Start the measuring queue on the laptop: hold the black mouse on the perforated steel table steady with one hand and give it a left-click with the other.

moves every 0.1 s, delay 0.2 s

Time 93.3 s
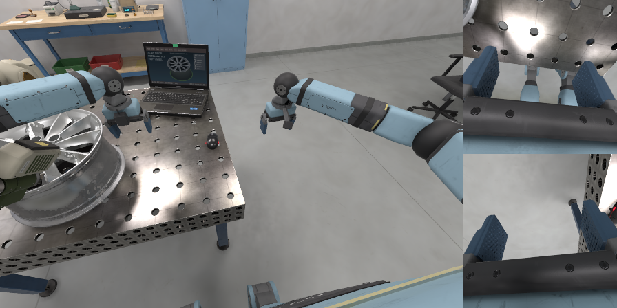C549 R543622388500600500403500476094e622577327 L416609368500600500597500524094e361547286 E487550

hold
E510500
E531500
E554500
E562500
E549500
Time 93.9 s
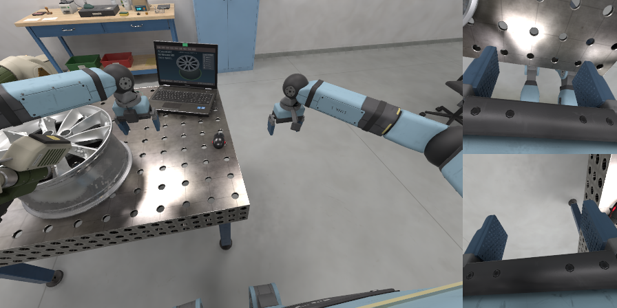C549 R554622384500600500401500483094e628577317 L426609374500600500599500517094e365547296 E491550

hold
hold
hold
hold
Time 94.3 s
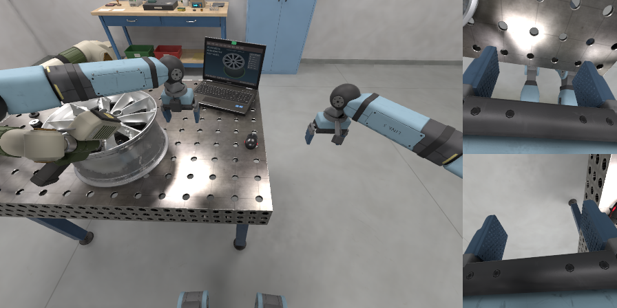C549 R584622371500600500400500503094e643577290 L456609386500600500600500497094e381547322 E502550

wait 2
R498500504501503501500 L503498501501500500487
R496499509502508501500 L508496502502501499500
R492498516503515502500 L516494504504501498500
R488497524504522504500 L523491506507501498500
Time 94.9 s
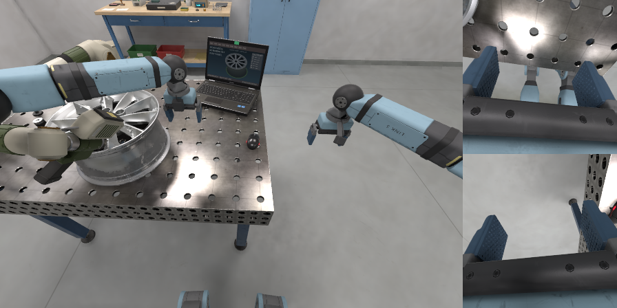C549 R584622371500600501400500506094e643577290 L458609386500600501600500496094e382547323 E503550

R484496532505529507500 L531488509509502498500
R481496538505535508500 L537487511510503497500
R479495540505538510500 L540487511511503497500e523494510
R478495541505538511500 L541489512512503496500e523494509
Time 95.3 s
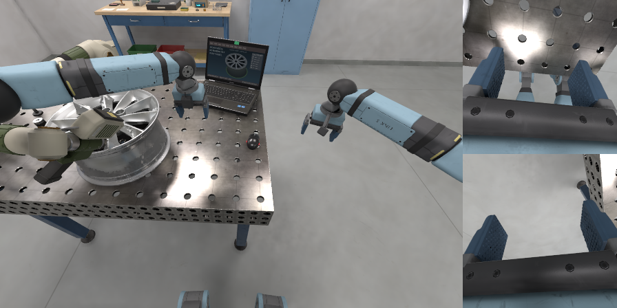C549 R579621381495600507408492538094e637579295 L468605389503599510600497494081e386546325 E503550

R478494541504537512500 L541492513512503496500e524498508
R477494540503537513500 L541494513511502497500e527500508
R477495540502537514500 L541499514511502497500e530503508
R477495540501537516500 L541504515512503497500e530505507
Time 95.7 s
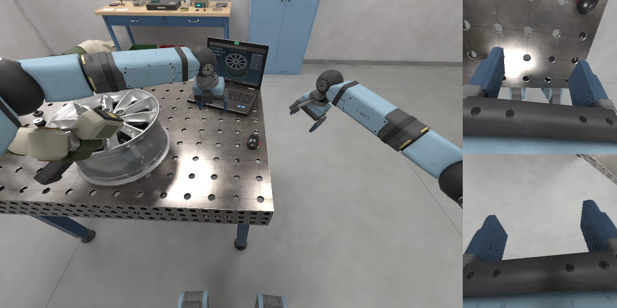C549 R570619399486597519446476581094e624582303 L486600395509596527599494488081e397545329 E503550

R476494539501536517500 L539510515512503497500e531508506
R475495538500535517500 L537515514512502497500e530512504
R473494538499535519500 L535521513512502497500e529514502
R472495535499534519500 L531525512512503498500
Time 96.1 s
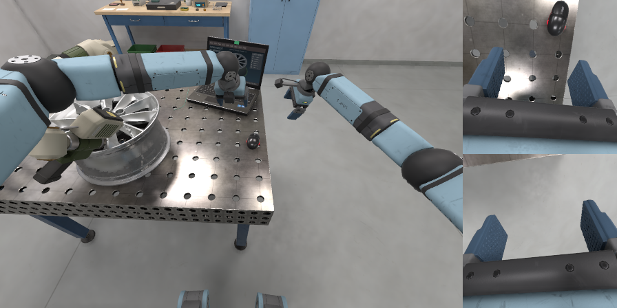C549 R559616416477593530504470595094e608583311 L504601401514589543598492483081e411546332 E503550

R472495531498530518500 L526525511511502498500
R474496525498526517500 L522524508509501498500
R477497518498521514500 L517520505508501498500
R481498512499516511500 L513515504507501499500
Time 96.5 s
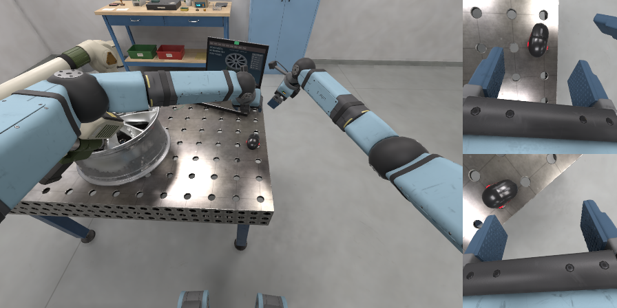C549 R547614432469586541557482580094e591580318 L518611407519580557597492479081e423553333 E503550

R487497507499511508500 L508511503504501500500
R492499502499506505500 L505507501502501500500
R497500501
hold
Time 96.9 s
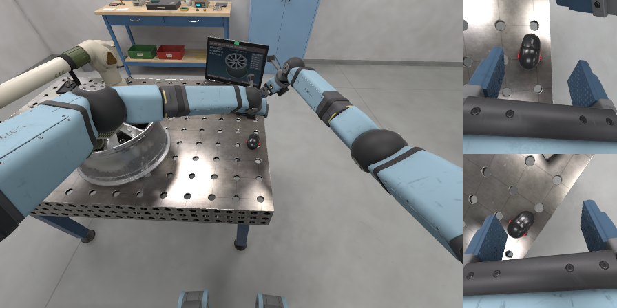C549 R538613438466582547578497563094e582578320 L524618409521574564597493477081e430559332 E503550

hold
hold
R500501500 L500502500
R500506500e499509499 L500506500e501504500
